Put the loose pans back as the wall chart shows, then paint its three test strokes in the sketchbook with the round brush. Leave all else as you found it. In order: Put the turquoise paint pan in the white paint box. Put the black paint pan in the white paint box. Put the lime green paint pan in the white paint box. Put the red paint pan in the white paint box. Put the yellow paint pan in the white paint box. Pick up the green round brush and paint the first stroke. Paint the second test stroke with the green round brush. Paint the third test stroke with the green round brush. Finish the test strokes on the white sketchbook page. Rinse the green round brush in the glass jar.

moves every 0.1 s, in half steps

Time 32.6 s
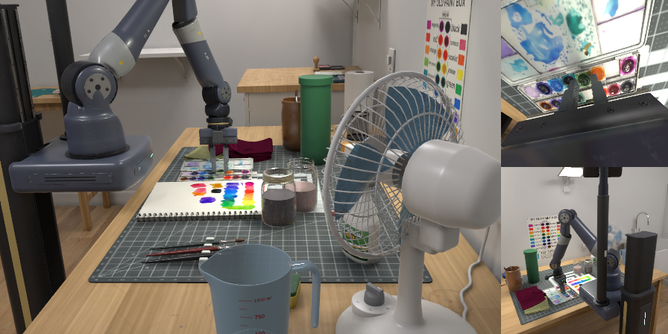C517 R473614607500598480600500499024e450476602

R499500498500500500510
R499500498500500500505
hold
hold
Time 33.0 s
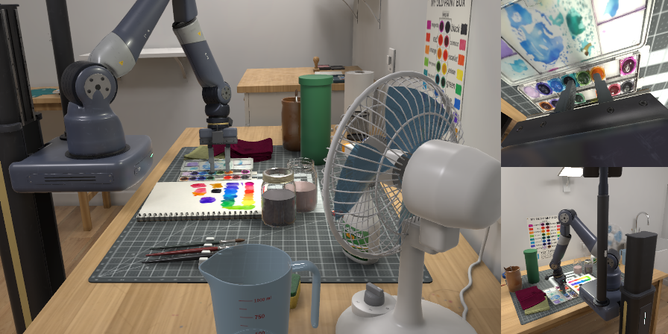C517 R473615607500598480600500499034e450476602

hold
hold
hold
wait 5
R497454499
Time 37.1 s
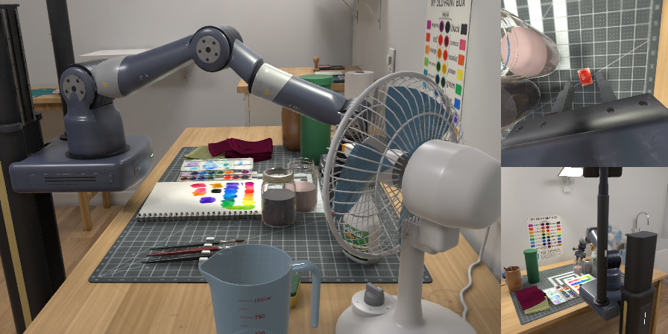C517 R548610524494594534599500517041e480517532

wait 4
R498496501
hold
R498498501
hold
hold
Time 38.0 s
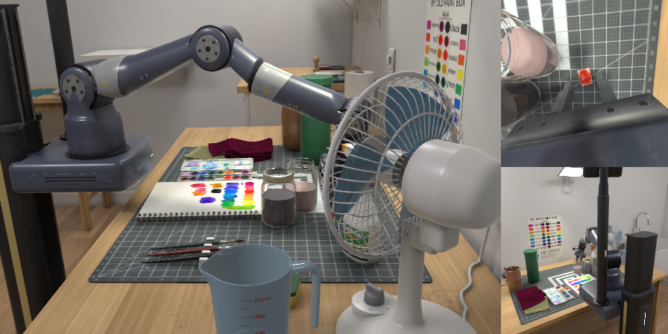C517 R548609524494594534599500517041e480516532

R496508505500500500496
R495518510
R495522515
R496520512
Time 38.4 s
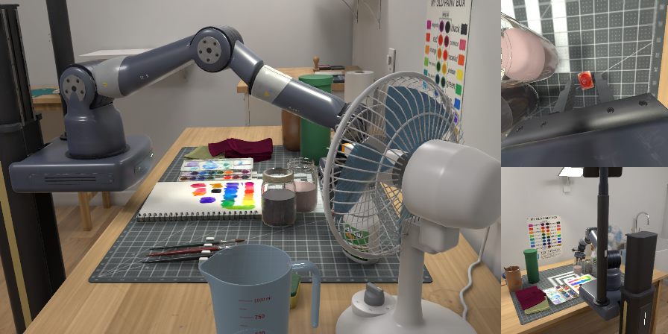C517 R548613526494594534599500517037e481517532

R497518507
R499516503
R498510501
hold
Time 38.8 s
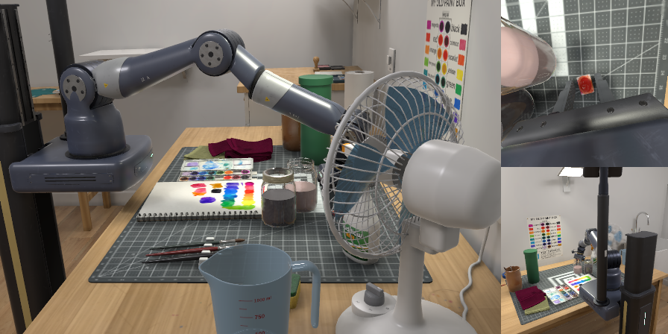C517 R548616527494594534599500517037e481519533

R497500499
hold
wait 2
R500498500500500500482
hold
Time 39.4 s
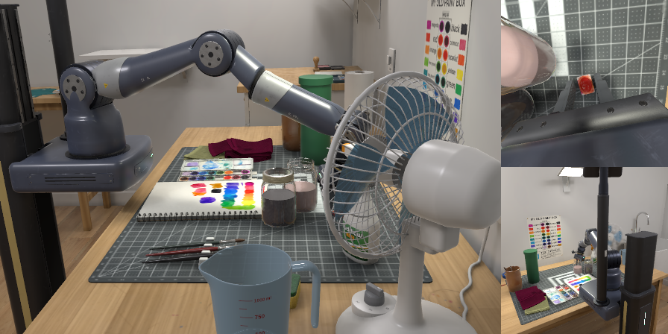C517 R548616527494594534599500517031e481520533

hold
hold
hold
hold
R497474499
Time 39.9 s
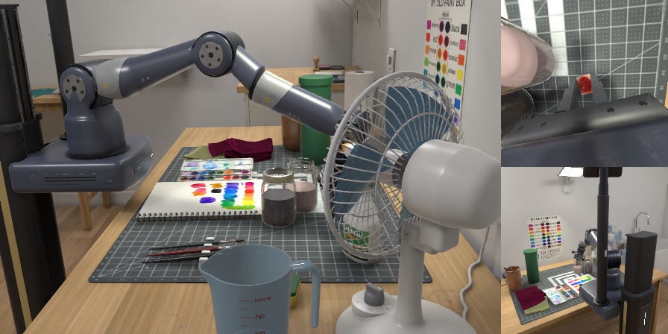C517 R548616527494594534599500517024e481520533

R500430496
R500398496499502498500
R497390502
R489398524499502498500
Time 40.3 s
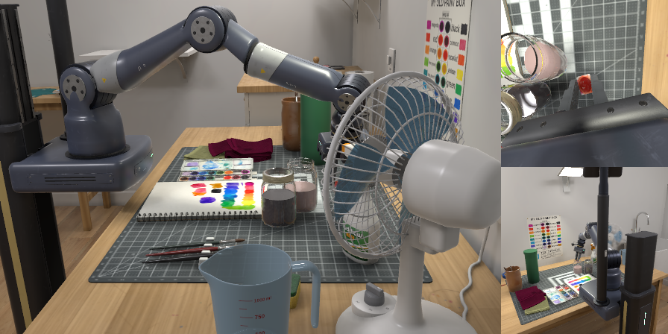C517 R548595527496594533599499516024e478507534

R480416551499504498500
R475440576498504497500
R471466592497506495500
R467486600495506496500
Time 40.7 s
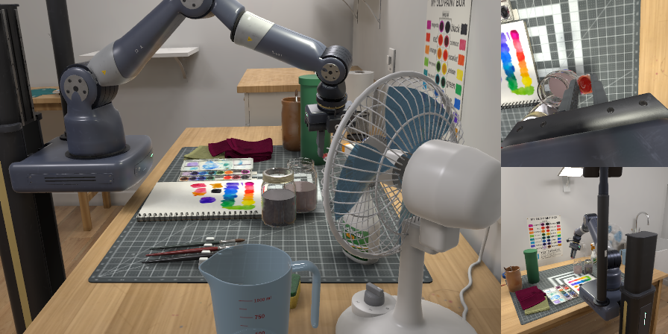C517 R543584544500595531599496512024e471489543

R461494599496504498500
R452498595498504497500
R443500589498506497500
R437498586498506497500
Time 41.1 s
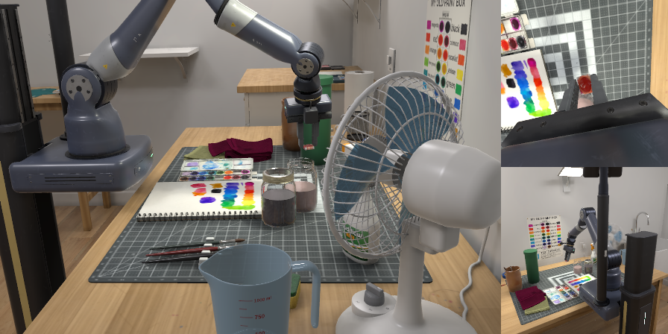C517 R532584565503596528600494508024e464477554

R430498583498504497500
R425498579498504497500
R422498574498504497500
R418500572
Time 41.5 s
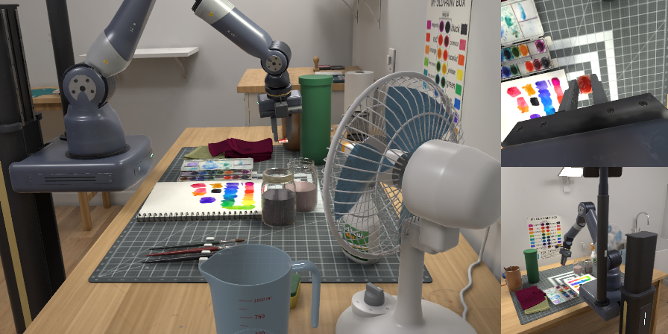C517 R516584583507596526600492505024e454468564

R417500568499502498500
R417498568498504497500
R415498567498504497500
R416508566499504498500
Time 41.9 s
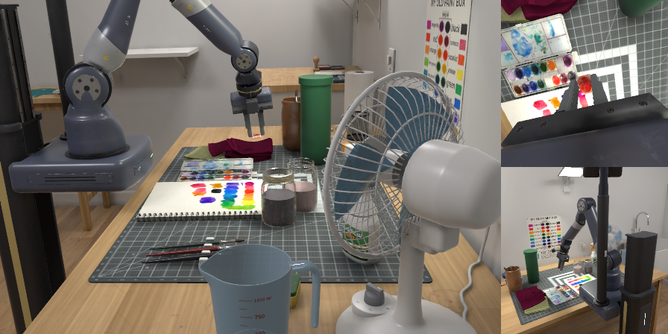C517 R499584598510597524599489503024e443461572

R420522564499504498500
R434546552497504499500
R452574536499502498500
R473596520
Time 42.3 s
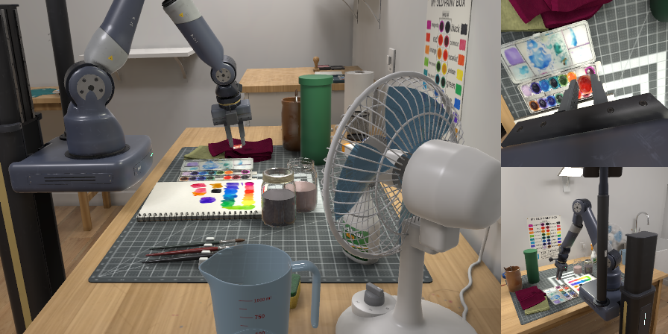C517 R486597608511597522599488501024e443462581

R490602507499502498500
R497582499
R501538497
hold
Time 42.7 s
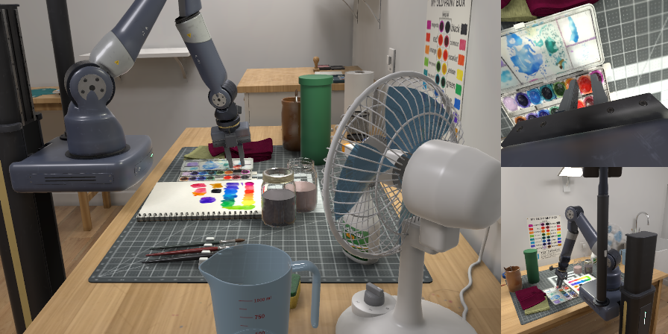C517 R486611609512597521599488500024e455473587

hold
hold
hold
R498504497
R498510497
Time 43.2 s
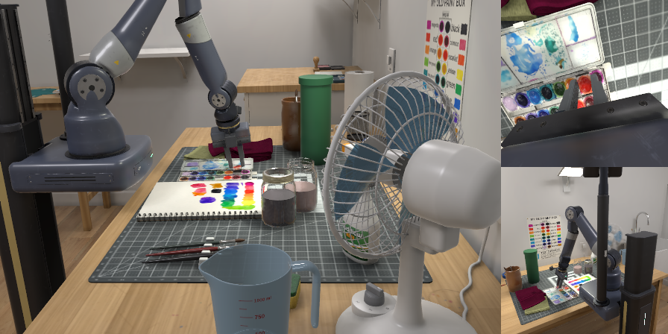C517 R486612609512597522599488500024e455473587

R499510498
R499506498
R499504498
R497502499
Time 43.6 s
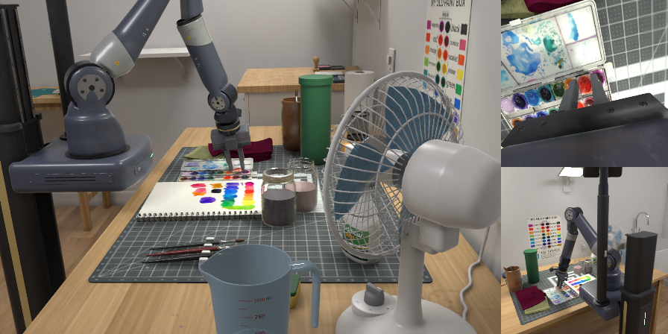C517 R486613609512597522599488500024e457474587

R497500502
R495498503501500502500
R497500499507500507500
R499502498515500512500
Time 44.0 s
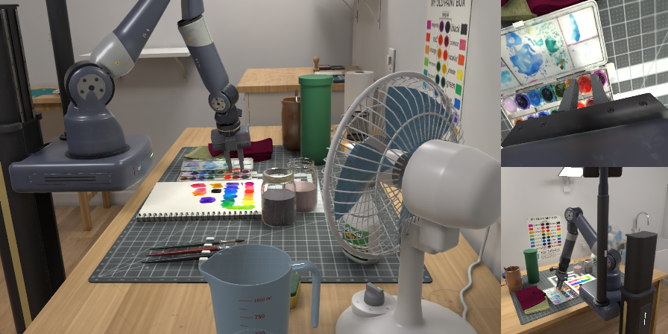C517 R485614609509596525600491499024e457475587

R501502497518500517500
R501500497517500515500
R501500497511500510500
hold
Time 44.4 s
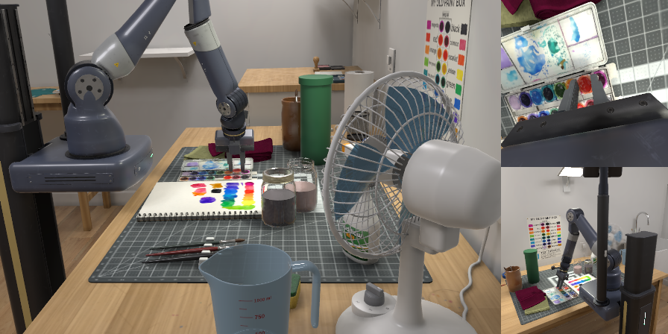C517 R485614609500594534600500499024e461477582

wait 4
R499500498
hold
hold
hold
R499500498500500500510
R499500498500500500505
